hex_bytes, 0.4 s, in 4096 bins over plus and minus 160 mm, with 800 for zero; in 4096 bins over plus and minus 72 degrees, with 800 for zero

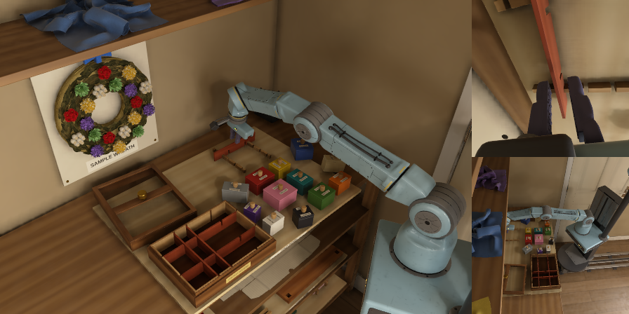R -8 932 1358, -13 98 15, 66 20 -73, 18. Camera 1015, 0 60 80, 100 0 0

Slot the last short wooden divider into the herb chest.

8117F28307FD7FF805BFF
